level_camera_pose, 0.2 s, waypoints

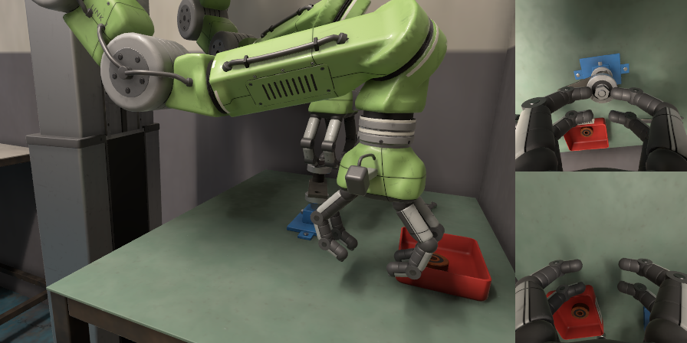R 145 211 393, 0 100 0, -83 0 56, 46, tips 18 -31 130, 18 31 131, -18 31 131, -18 -31 130. L 132 142 615, 0 100 0, 54 0 84, 23, tips 19 19 131, 18 -19 131, -18 -18 130, -18 19 130. Base. Camera 260, 1 25 97, 100 -3 0
R536553348500600500417500556046t500500500i500500500m500500500r500500500 L533536404500600500554500584023t500500500i500500500m500500500r500500500 B500500500

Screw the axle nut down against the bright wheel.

R536553348501600500417500555046t500500501i500501500m500501500 L533535408500600500467500594022m500501500r500499500 B501500500
